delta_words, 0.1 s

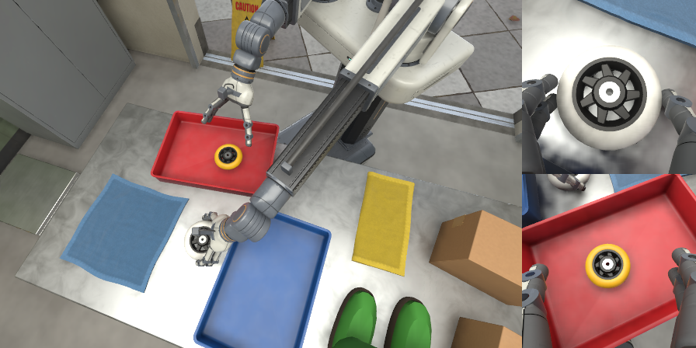R -121 604 394, -35 77 -53, -84 -2 54, 126, tips 0 -76 146, 12 74 147, -12 74 147. L -190 717 98, -60 80 -4, -3 2 100, 108, tips 0 64 147, 12 -62 147, -12 -61 147. Camera 738, -4 92 39, 100 4 0

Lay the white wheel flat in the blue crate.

R right 0t500499500i500500500m500500500 L up 2 tipaway 0 close 16t500482501i500515501m500515501
